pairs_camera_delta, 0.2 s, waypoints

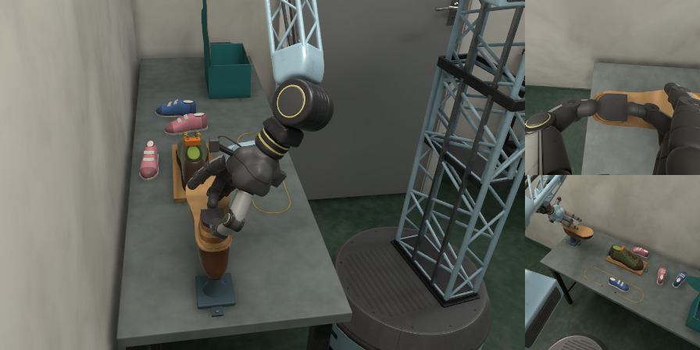R -97 79 955, -60 71 36, -18 -56 81, 43, tips 0 -35 156, 30 95 176, 0 31 158, -30 95 176. Camera 818, 4 -83 -56

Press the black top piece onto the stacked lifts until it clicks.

position x=-4 y=+9 z=+7 rotation rx=+0.2 ry=+0.3 rz=-0.2 grip=-15 thumb thumb_x=+0 thumb_y=+18 thumb_z=-6 index index_x=+0 index_y=+0 index_z=+0 middle middle_x=+0 middle_y=-30 middle_z=-13 ring ring_x=+0 ring_y=+0 ring_z=+0
